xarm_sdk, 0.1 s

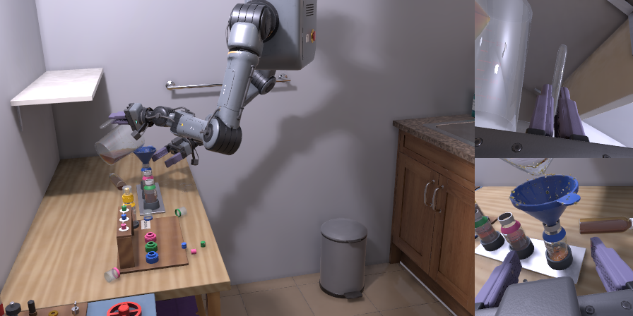R 506 -14 107, 50 81 -31, 85 -53 0, 94. L 590 160 319, 100 -4 -8, 9 36 93, 9. Base. Camera -384 1643 717, 31 -90 -31, -95 -31 -3
right.set_servo_cartesian([506.2, -14.1, 107.1, 179.8, -72.2, 58.3])
right.set_gripper_position(850)
left.set_servo_cartesian([589.5, 159.8, 319.0, 95.0, 21.1, 89.4])
left.set_gripper_position(84)
base.move(0.0, 0.0, 0.0)

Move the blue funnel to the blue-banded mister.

right.set_servo_cartesian([506.3, -14.1, 107.2, 179.8, -72.2, 58.3])
left.set_servo_cartesian([589.5, 159.1, 320.0, 95.0, 20.8, 89.4])
left.set_gripper_position(0)
base.move(-0.2, -0.2, 0.0)
